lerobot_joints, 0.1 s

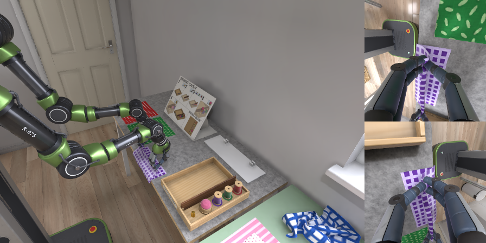R joints -14 15 74 -6 -67 -164, 549 -105 61, -29 0 -96, -96 1 29, 0, tips 0 -7 147, 12 5 148, -12 6 148. L joints -15 15 75 -7 -67 -164, 546 99 61, -29 0 -96, 96 0 -29, 0, tips 0 7 148, 12 -5 148, -12 -5 148. Torso joints 747. Base. Camera 275 -824 837, 42 72 -56, 86 -51 0
{"right_j1.pos": -14.0, "right_j2.pos": 15.2, "right_j3.pos": 74.4, "right_j4.pos": -6.1, "right_j5.pos": -67.0, "right_j6.pos": -164.3, "right_grip.pos": 0, "right_thumb_x.pos": 0.0, "right_thumb_y.pos": -7.0, "right_thumb_z.pos": 146.9, "right_index_x.pos": 11.5, "right_index_y.pos": 4.7, "right_index_z.pos": 148.2, "right_middle_x.pos": -11.5, "right_middle_y.pos": 6.2, "right_middle_z.pos": 147.6, "left_j1.pos": -15.0, "left_j2.pos": 15.0, "left_j3.pos": 74.6, "left_j4.pos": -6.6, "left_j5.pos": -67.0, "left_j6.pos": -163.8, "left_grip.pos": 0, "left_thumb_x.pos": 0.0, "left_thumb_y.pos": 6.5, "left_thumb_z.pos": 147.5, "left_index_x.pos": 11.5, "left_index_y.pos": -5.1, "left_index_z.pos": 148.2, "left_middle_x.pos": -11.5, "left_middle_y.pos": -5.0, "left_middle_z.pos": 148.4, "t1.pos": 747.3, "forward.pos": 0.0, "left.pos": 0.0, "turn_left.pos": 0.0}

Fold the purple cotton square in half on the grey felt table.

{"right_j1.pos": -12.5, "right_j2.pos": 27.5, "right_j3.pos": 51.0, "right_j4.pos": -3.7, "right_j5.pos": -64.1, "right_j6.pos": -165.9, "right_grip.pos": 0, "right_thumb_x.pos": 0.0, "right_thumb_y.pos": -2.7, "right_thumb_z.pos": 144.9, "right_index_x.pos": 11.5, "right_index_y.pos": 0.4, "right_index_z.pos": 146.8, "right_middle_x.pos": -11.5, "right_middle_y.pos": 2.7, "right_middle_z.pos": 146.7, "left_j1.pos": -13.2, "left_j2.pos": 27.1, "left_j3.pos": 51.5, "left_j4.pos": -3.8, "left_j5.pos": -64.2, "left_j6.pos": -165.7, "left_grip.pos": 0, "left_thumb_x.pos": 0.0, "left_thumb_y.pos": 0.8, "left_thumb_z.pos": 145.3, "left_index_x.pos": 11.5, "left_index_y.pos": -0.1, "left_index_z.pos": 146.2, "left_middle_x.pos": -11.5, "left_middle_y.pos": 0.0, "left_middle_z.pos": 146.4, "t1.pos": 747.4, "forward.pos": -0.1, "left.pos": 0.0, "turn_left.pos": 0.0}
